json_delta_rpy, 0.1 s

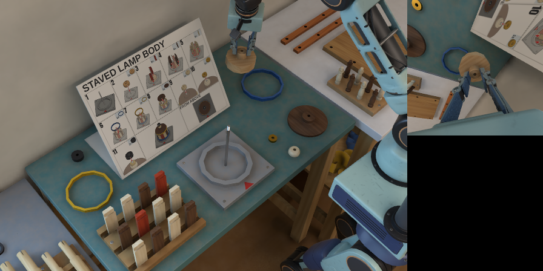R 614 -3 966, 16 -14 -98, 72 70 2, 29. Base. Camera -230 828 2028, 48 -39 -78, -62 -78 1

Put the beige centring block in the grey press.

{"arm": {"position": {"x": -21.8, "y": 12.0, "z": 10.3}, "rotation": {"roll": 0.0, "pitch": 0.0, "yaw": -3.0}, "grip": 0.15}}
